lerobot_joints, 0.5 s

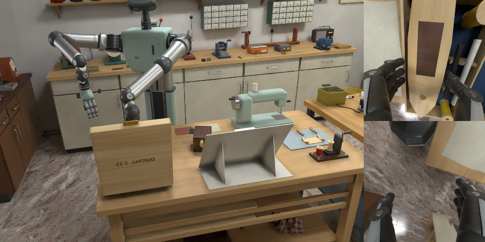R joints 113 57 -127 125 -68 0 107, 420 -290 950, 1 2 -100, 68 73 1, 126, tips 0 -74 145, 23 72 147, 0 72 147, -23 72 147. L joints 84 -1 -122 35 -67 28 -23, 650 94 843, -10 -5 -99, 90 43 -11, 81, tips 0 50 145, 23 -49 147, 0 -49 147, -23 -49 147. Torso joints 785. Base. Camera 2018 709 1675, -88 -23 -41, -23 97 -4
{"right_j1.pos": 113.2, "right_j2.pos": 57.0, "right_j3.pos": -127.3, "right_j4.pos": 125.2, "right_j5.pos": -67.8, "right_j6.pos": 0.2, "right_j7.pos": 107.1, "right_grip.pos": 100, "right_thumb_x.pos": 0.0, "right_thumb_y.pos": -73.8, "right_thumb_z.pos": 145.3, "right_index_x.pos": 23.0, "right_index_y.pos": 71.9, "right_index_z.pos": 146.9, "right_middle_x.pos": 0.0, "right_middle_y.pos": 71.9, "right_middle_z.pos": 146.9, "right_ring_x.pos": -23.0, "right_ring_y.pos": 71.9, "right_ring_z.pos": 146.9, "left_j1.pos": 84.1, "left_j2.pos": -0.8, "left_j3.pos": -122.1, "left_j4.pos": 35.2, "left_j5.pos": -67.3, "left_j6.pos": 27.6, "left_j7.pos": -22.9, "left_grip.pos": 64, "left_thumb_x.pos": 0.0, "left_thumb_y.pos": 49.6, "left_thumb_z.pos": 145.0, "left_index_x.pos": 23.0, "left_index_y.pos": -49.3, "left_index_z.pos": 146.6, "left_middle_x.pos": 0.0, "left_middle_y.pos": -49.3, "left_middle_z.pos": 146.8, "left_ring_x.pos": -23.0, "left_ring_y.pos": -49.3, "left_ring_z.pos": 146.7, "t1.pos": 784.7, "forward.pos": 0.0, "left.pos": 0.0, "turn_left.pos": 0.0}

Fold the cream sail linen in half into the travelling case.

{"right_j1.pos": 109.7, "right_j2.pos": 38.0, "right_j3.pos": -121.0, "right_j4.pos": 130.0, "right_j5.pos": -65.7, "right_j6.pos": 0.0, "right_j7.pos": 114.5, "right_grip.pos": 85, "right_thumb_x.pos": 0.0, "right_thumb_y.pos": -59.0, "right_thumb_z.pos": 147.0, "right_index_x.pos": 23.0, "right_index_y.pos": 59.8, "right_index_z.pos": 147.6, "right_middle_x.pos": 0.0, "right_middle_y.pos": 59.8, "right_middle_z.pos": 147.6, "right_ring_x.pos": -23.0, "right_ring_y.pos": 59.8, "right_ring_z.pos": 147.6, "left_j1.pos": 91.5, "left_j2.pos": 4.0, "left_j3.pos": -116.9, "left_j4.pos": 45.5, "left_j5.pos": -73.1, "left_j6.pos": 25.3, "left_j7.pos": -20.8, "left_grip.pos": 75, "left_thumb_x.pos": 0.0, "left_thumb_y.pos": 58.1, "left_thumb_z.pos": 145.0, "left_index_x.pos": 23.0, "left_index_y.pos": -56.6, "left_index_z.pos": 146.5, "left_middle_x.pos": 0.0, "left_middle_y.pos": -56.6, "left_middle_z.pos": 146.6, "left_ring_x.pos": -23.0, "left_ring_y.pos": -56.5, "left_ring_z.pos": 146.5, "t1.pos": 784.9, "forward.pos": -0.2, "left.pos": 0.0, "turn_left.pos": 0.0}
